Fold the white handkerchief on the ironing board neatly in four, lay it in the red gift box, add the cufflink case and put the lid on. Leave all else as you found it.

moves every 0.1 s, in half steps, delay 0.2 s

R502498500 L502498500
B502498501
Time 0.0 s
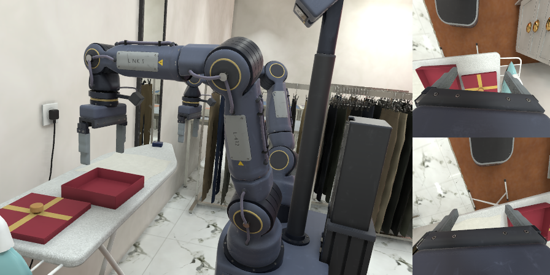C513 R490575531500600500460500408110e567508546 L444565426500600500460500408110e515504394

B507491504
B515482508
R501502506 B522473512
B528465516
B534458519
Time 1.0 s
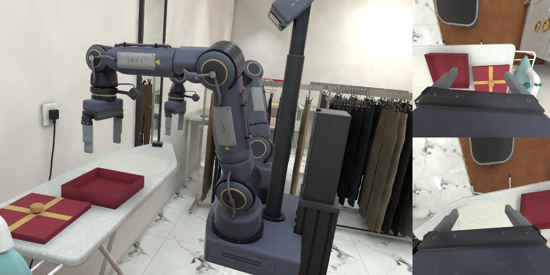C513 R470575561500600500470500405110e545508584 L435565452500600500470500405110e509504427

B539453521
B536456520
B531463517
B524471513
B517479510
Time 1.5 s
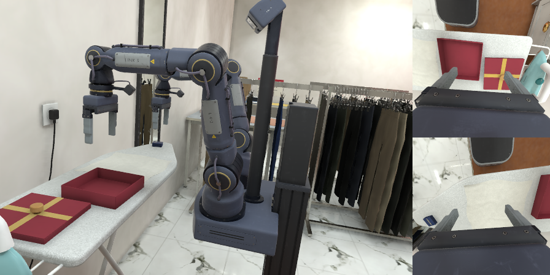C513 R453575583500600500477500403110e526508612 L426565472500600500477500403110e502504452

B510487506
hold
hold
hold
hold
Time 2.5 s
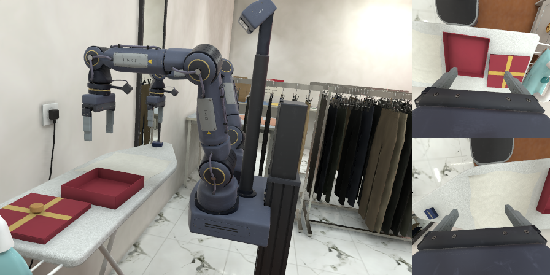C513 R449575588500600500479500402110e521508618 L424565476500600500479500402110e500504458

R470516515500466500500 L476522550502536502500
R467520515500466500465 L472526559505538503465
R461522517500466500500 L471530566505538503500
R457524520500466502474 L470530568505536503481
R455526520500466502500 L468530568505536503500
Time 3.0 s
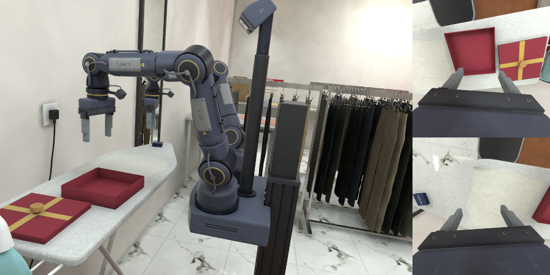C513 R442578591501600500504500400082e515511620 L418570487499600503453502412075e494505461

R455526520500466500489 L468530570505538503489
R455524520500466500500 L470530568505536503500
R455524520500466502488 L470530568505536503488
R453524520500466502500 L468530568505536503500
R453526520500466500489 L468532568503536503489
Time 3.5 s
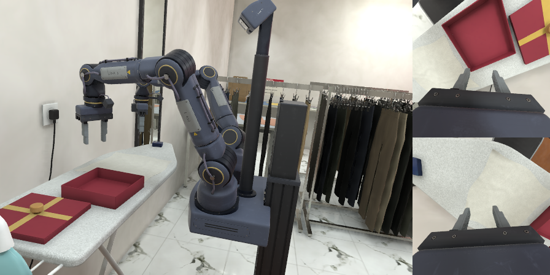C513 R428586597500600500538500408040e502519624 L409579508499600507424504435039e478509468

R455528518500466500500 L469532566503536503500
R455528518500466502500e457542507 L470532568505536503500
R457528518500466502497e459542507 L468530568505536503497
R457532518500466500500 L468532568505536503500
R458534515500468500500 L467534565505536503500
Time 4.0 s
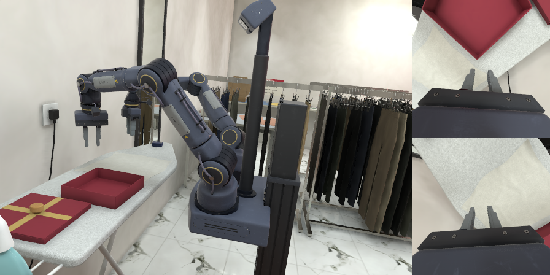C513 R416594602500600500565500424026e490529626 L400588526500599511407504464025e465518477

R460536515500466502500 L466540559505538503500
R464536512500466502500 L462544553505538505500
R467536509500466502500 L461548545505536505500
R473534508500466502500 L463550535505536503500
R479528507500466500500 L466548522505536503500
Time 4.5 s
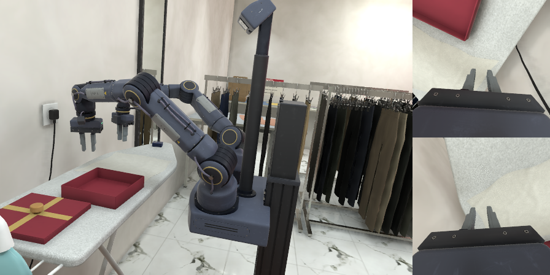C513 R406602606500600499583499445026e483537625 L391598540502599514400503494025e454527485

R485520505502466500500 L472540512505536503500
R488518503502468502500 L479530509503534503500
R492512500500480502500 L489518505502520502500
R496506501 L496508501
L500502498500500502500
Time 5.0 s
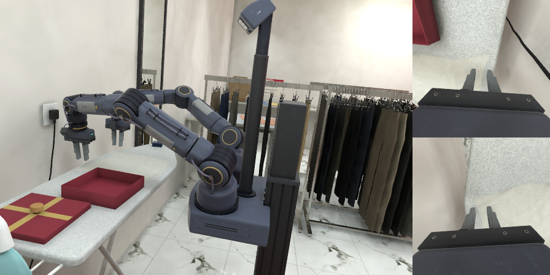C513 R400610607500600500596500473026e477544624 L383609545505598517404501527025e445542492

hold
hold
L502498500500500500500
hold
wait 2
R504498499 L503496497
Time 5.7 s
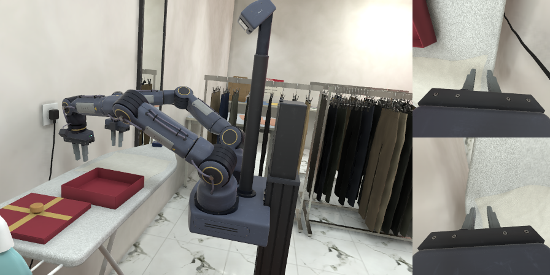C513 R400610607500600500596500473026e477545624 L382610545505598517404500527025e445542492

R504496499 L505496497
hold
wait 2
R497524497 L498522500
R491546498 L497546503
R491554498e482536502 L498554500
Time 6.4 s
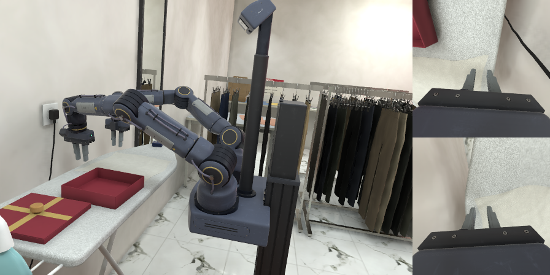C513 R400610607500600500596500473026e477545624 L383609545505598517404500527025e445542492

R498538498500500500500 L500540500
R503522497 L502520498
L504506499
hold
hold
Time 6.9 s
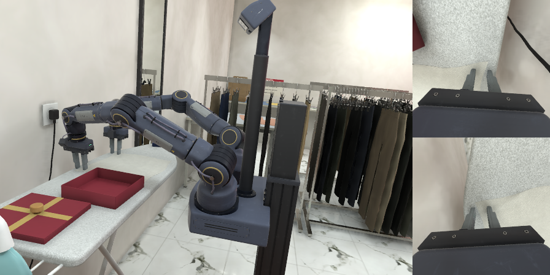C513 R399619607500600500596500473025e475550625 L382619546504598517404500527025e443546492

R506504499500500500493 L505504497500502500493
R510502498500500500486 L509504496500502500486
R512502497 L511502495
R510502498500500500490 L513502495500500500484
R510502498500500500496 L509502496
R510502498 L511502495
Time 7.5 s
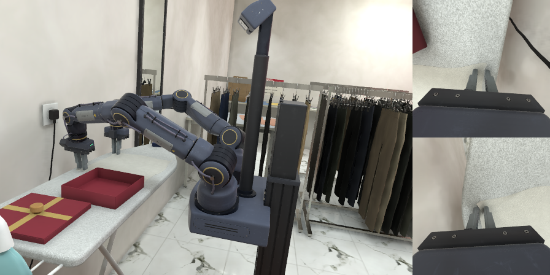C513 R400619606500600500596500473009e475549626 L383619545505598517404500528006e443544491

R508502498500500500497
hold
R504502501500500500505
R504502501500500500495
hold
hold
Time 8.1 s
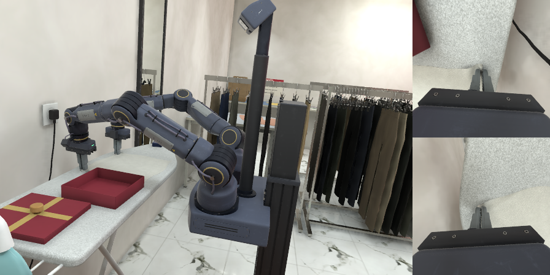C513 R401619606500600500596500473002e476548626 L384619545504598517404499528005e444543490

hold
hold
hold
hold
hold
hold
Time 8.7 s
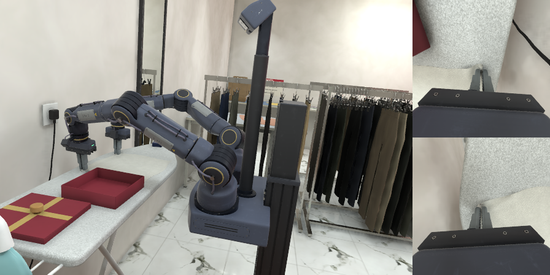C513 R401619606500600500596500473002e476548626 L384619545504598517404499528005e444543490

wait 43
R514480497 L514482497
R525458494 L527458494
R541436491 L543434491500498500495
R553430488 L552428487
R563430486 L562432484
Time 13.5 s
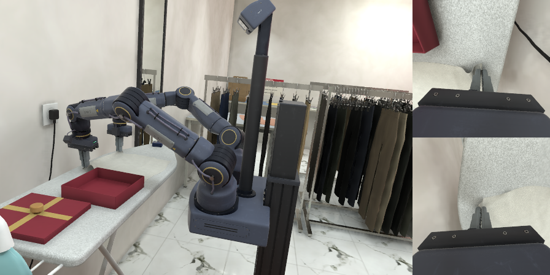C513 R406612605500600500596500473002e481542627 L389612544504598517404500527004e448536487

R570438483e552452515 L570440483
R580450481500502502500e563452517 L578450483500502502500
R584464480501502506500 L580462483501502506500
R588480479504502507500 L586480479504502507500
R591494478504502507500 L587496477504502507500
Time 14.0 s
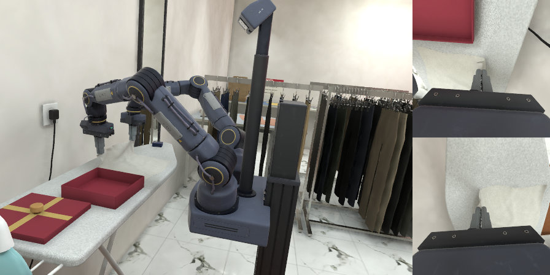C513 R422599601498600500596502472002e493531630 L405598540503599517404498528001e458523479

R591514478502502508500 L587514477502502508500
R588530479502500508500 L584528482502502508500
R582540480502500510500 L578540483504502509500
R578548481502502510500e550476493 L574550482504502509500
R572554482502502508500 L568556483502502508500
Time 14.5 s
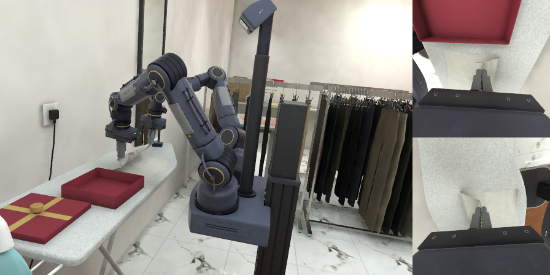C513 R445601596490599503595510471002e514518630 L427601535495598520405490529001e475512469

R564560486502502508500 L563558486502502508500
R551550489502502510500 L549550489502502510500
R539538491502502510512 L535538490502502510513
R519520494 L517520494
hold
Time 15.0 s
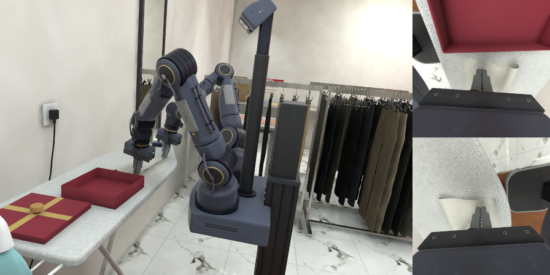C513 R462616592481598506593520470002e524512627 L443616531486597522407480530001e482508467

R502500500
hold
hold
R504498499 L504500499500500498500
R513502495497500488500 L513500495498500490500
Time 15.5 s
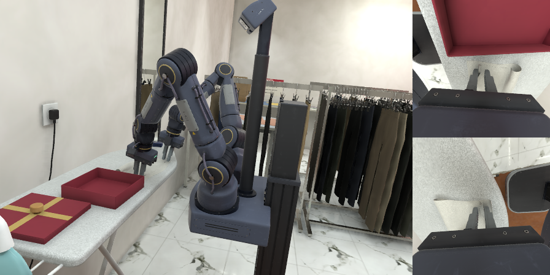C513 R463617592480598506593520470014e523512627 L444617531486596522407479530014e482508468

R527504490493500479500 L527502490493500479500
R532506489492500473500 L534504488492500473500
R532504489493500475500 L533504491493500475500
R523502491494500483500 L523502495495500485500
L510500498499500494500
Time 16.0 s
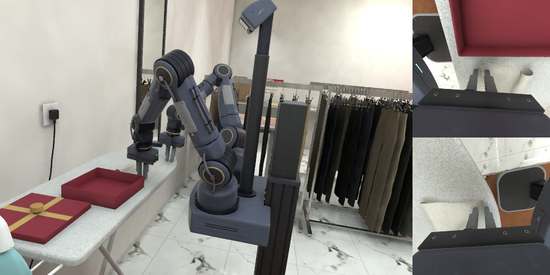C513 R469618590497600501595503469014e520515629 L450618529503598517405497531014e479509467

hold
hold
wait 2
R500500502 L500500498
R500502502
L500500500
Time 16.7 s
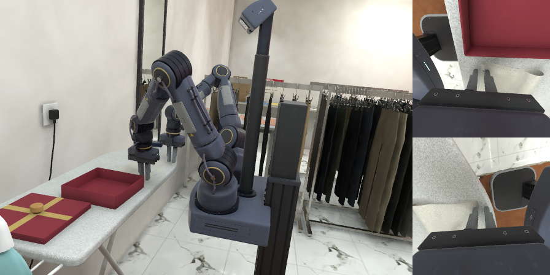C513 R470618589500600500595500469014e520515630 L451618529505598517405500531014e478510467

hold
hold
hold
R502488500 L502482498
R502476500500502500500 L502464500500496500500
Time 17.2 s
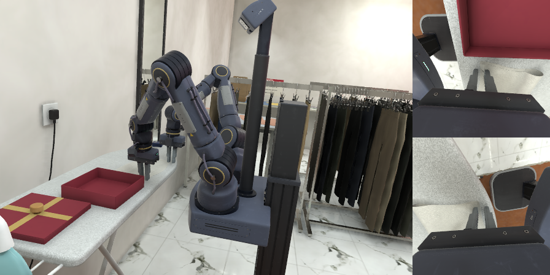C513 R470619590500600500595500469014e520515630 L450618529505598517405500531014e478510467

R504468499502514498500 L502450502500484500500
R502464500503528493514 L502442508500472500514
R498460502504534491500 L507442521500464500500
R495456505504536491500 L512446538500462500500
R485460507504536491500 L518464555502464500500
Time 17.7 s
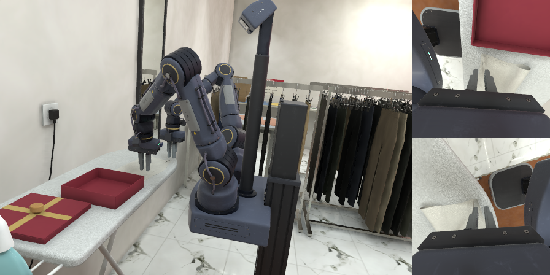C513 R470612590503600501590497457014e523513628 L450607530503598517401500517014e485507465

R474464512504538491500 L518480566502464502500
R465476516506538490500 L521494569502464500500
R461486519504538491500e458522513 L522498571502462500500
R457492520504538491500 L522500571500462500500
R460496521504536491500 L521500569500464500500
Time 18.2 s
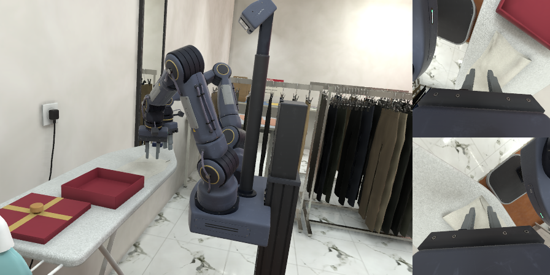C513 R462603593514599502567492426028e517514627 L455600547496598518402500480028e486505474

R459496519505536493500 L521500567502464502500
R457494520505536493500 L523500569502462502500
R457494518505536493500 L523500567502464500500
R457496518504536491500 L521502569502464500500
R459496517504536491500 L515506568502464502500
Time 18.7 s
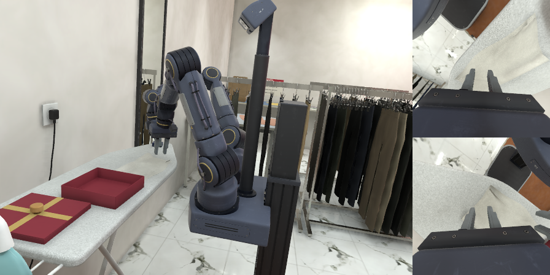C513 R450602599522598500538491408028e506520628 L461601566490598516414499449028e484505490

R459494517504536491500 L513512569502464502500
R459494517507536492500 L511518567502464500500e500520574
R461500517507536492500 L505522562500464500500e499522572
R468510513504536491500 L502522555500462502500
R481520508504536491500 L502520547502464502500
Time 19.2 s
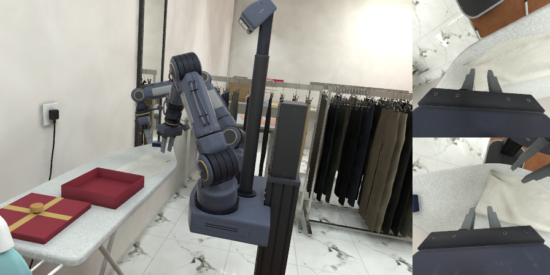C513 R439601604529596495505494400028e495526627 L464605584485598512436499423028e485509510

R496524501505538493500 L502518536502464502500
R509524496505536493500 L500514527502466500500
R515520493505536493500 L501508516502478500500
R513514493505534493500e499508506 L502502508
R509508494503522495500
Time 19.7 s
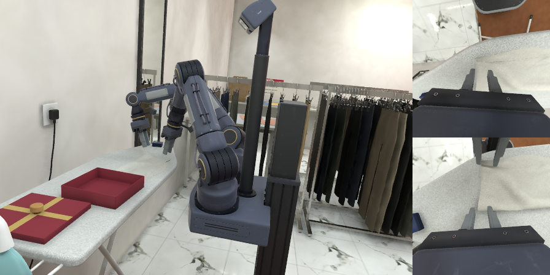C513 R438607605534593488471498404028e491529627 L464609594481598508461500408028e488513522

R507506496
hold
R503498497500500500500
R502498498
hold
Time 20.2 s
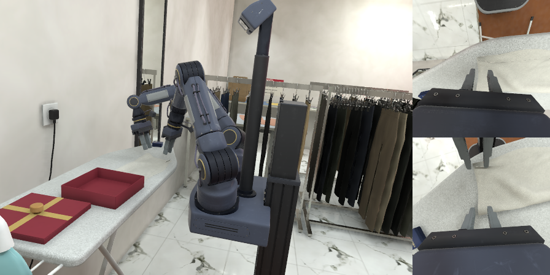C513 R439609604535593486462500408028e492530628 L463609594481598508462500408028e488514522

hold
hold
hold
R501496496 L501498496
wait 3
R508522498 L502522500
R514544497 L502544502500498500500
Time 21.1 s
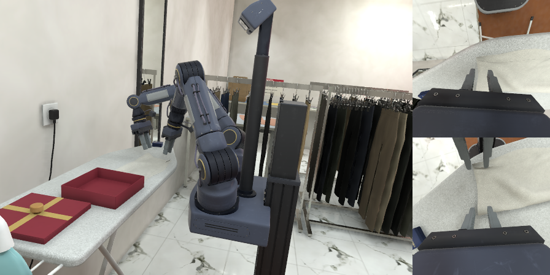C513 R439609604535593486462500408028e492530627 L463609594481598508461500408028e488513522

R512548497500498500500 L502548502
R505538497500498500492 L502538500500500502492
R501520494 L501520494500500502500
R500506490500500500484 L500506490500500500484
R499502488 L500502490
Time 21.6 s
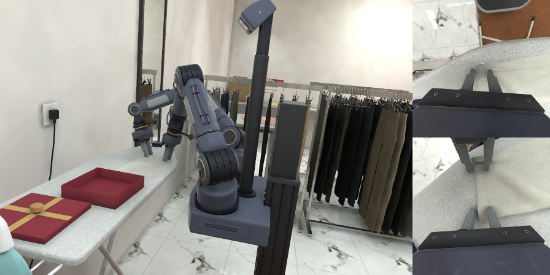C513 R441618604535593486462500407023e490532629 L463619594480598508462499407020e488516527

R498502490500500500495 L498502490500500500494
R497500488 L497502488
R497500488 L498502490
L498502490
hold
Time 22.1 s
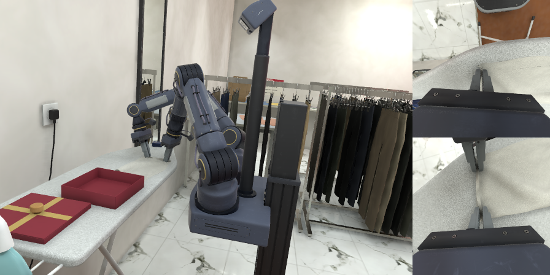C513 R440618602535593486462500407007e489533628 L463619593480598508462500407004e487516526

L501502494500500500496
hold
hold
hold
hold
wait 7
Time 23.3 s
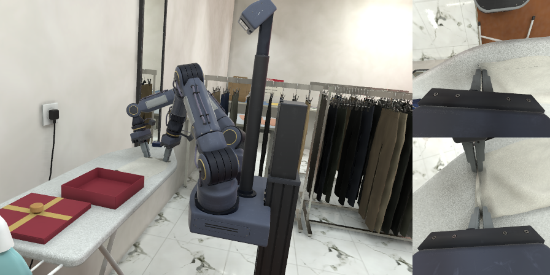C513 R440618601535593486463500407007e489533628 L463619592480598508462500407003e487516525

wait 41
R506494507 L505494505
R510486516 L509486514
R513480522 L511480520
R510476516 L510478518502500500500
R502468498498500500500 L504470499510500498500
R495460477496500501500 L497460476520500498500
R490450455494500501500 L490450455524500497500
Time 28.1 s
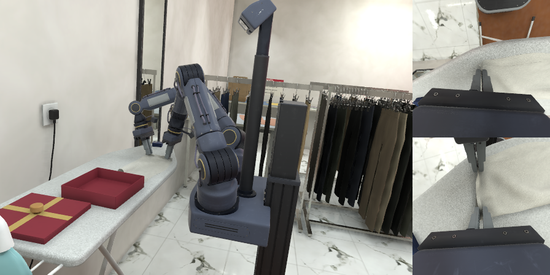C513 R441614605535593485462499407007e492530628 L464615596481598509462501407003e488515524

R488442443492500502500 L488442443526500496500
R486444436492500502500e490494484 L484442436524500497500
R485450432494500499500e484498483 L483450432522500497500
R482458426494498499500e476502476 L483458430518498496500
R481464422494496501500 L482464426514496497500
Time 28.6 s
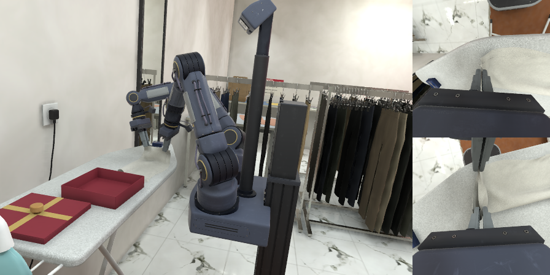C513 R438602594534592480463494407007e492528625 L461603585483595528463520409003e488506504

R480476418496492501500 L483476424507492496500
R479486414498490502500 L483486422502490498500
R479500412498490502500 L481502422499490496500
R479514414500490502500 L481514422499490496500
R480528418508490500500 L482528426495490497500
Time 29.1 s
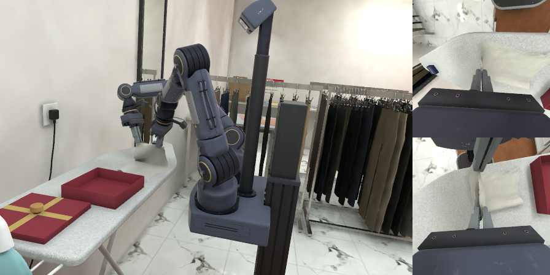C513 R432594572534591479468490406007e482529614 L456595564484592536468530410003e492502478

R483536422516490499500 L485536432493490497500
R483546424520490498500 L486544434491488498500
R482550428522488497500e451548417 L486548437492488500500
R484552436522488497500e459550415 L486552444494490499500
R487554439520490498500e462552410 L487556448493490497500
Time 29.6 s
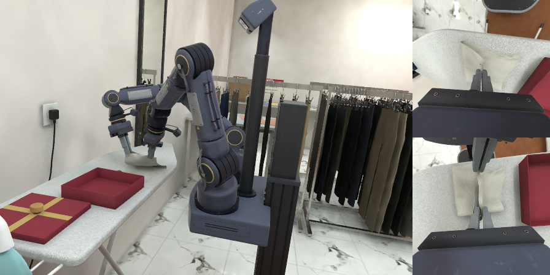C513 R427604551537593493477502403007e469538594 L451604545483594531478527406003e493502473

R490546453520490498500 L491546461491490498500
R495536466520490498507 L496534474492490500511
R498518482512494499500 L499518488
hold
R502498502
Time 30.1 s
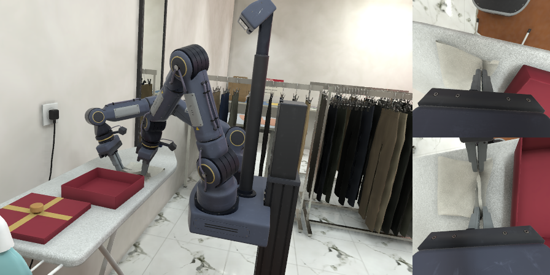C513 R424615538540591512487519403007e463547577 L448615535482595524486522403003e490503476

R502500500498500500500 L502498500498500500500
R499502486488500501500 L499502488488500501500
R498504472478500503500 L498504474476500503500
R499504466472500504500 L497506466472500504500
R499504466472500504500 L497504466474498504500
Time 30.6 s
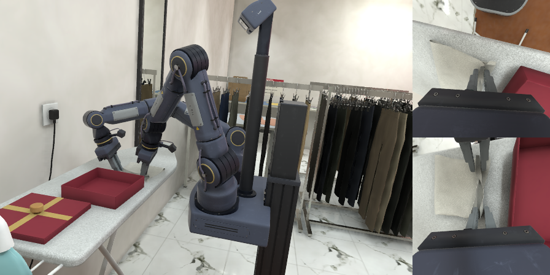C513 R423616535539591509487515402014e462549576 L448617532482597518487515402014e490503478

R499502476482500504500 L499502476482498502500
R500500492494500501500 L500500492492500502500
hold
hold
R502500502
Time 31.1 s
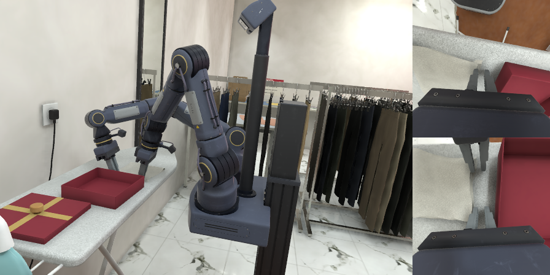C513 R422617529537593495487500401014e462549579 L447617526479598502487500401014e490503482

hold
R503500503
R503500505 L503500503
R503500503
R502500502
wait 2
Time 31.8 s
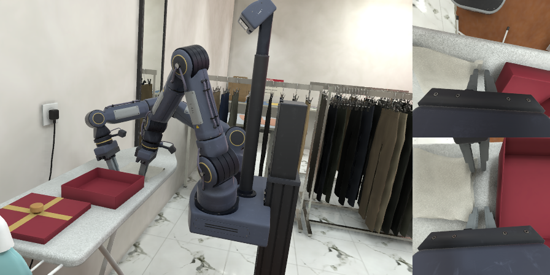C513 R423617530537593495487500401014e462549580 L447618527479598502487500401014e490503482

R502474502 L502476500
R503450505 L505454503502500500503
R507438523500504498500 L508442519505504497503
R513440548499508494510 L510442539508508492510
R517462576498510490500 L514462563512510487500
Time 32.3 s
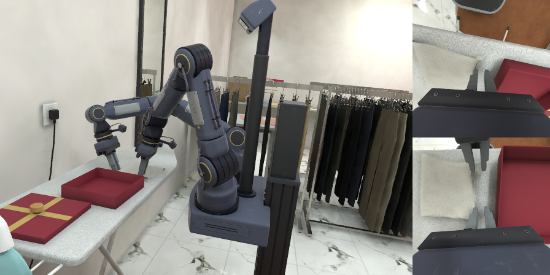C513 R423609532538593495486500401014e464545581 L448610528480598504486502401014e494502477

R520486590498510490518e513486577 L517484580514510487511
R523498597498510490500 L522498589514510487500
R523500595498510490500 L522504589512512489500
R523506587498510490500 L521508579508512490500
R523510579498510490500 L521512569504512491500
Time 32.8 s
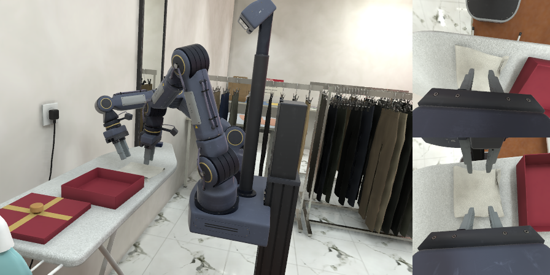C513 R428605555544589489477500403032e469540600 L452605548492598516478514404032e488503483

R520512565498510490500 L521514557500512492500
R517512548498510490503 L517514541501510494500
R512510526 L511508524502508498500
R506504509 L504504509
R502500502 L502500502500500500500
